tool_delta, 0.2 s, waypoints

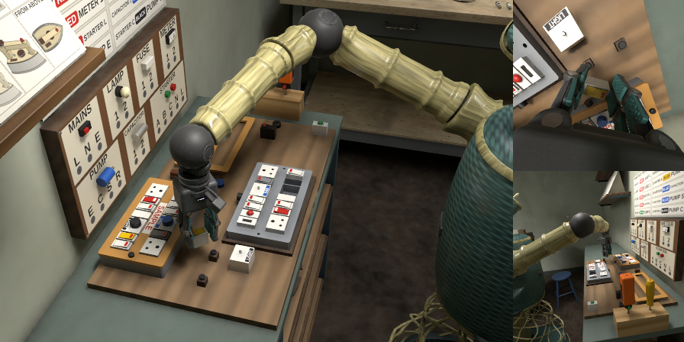R -132 863 885, -1 100 -1, -89 -1 -46, 43. Camera 965, 0 62 79, 100 1 0

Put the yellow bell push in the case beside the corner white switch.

R485455471501499513487
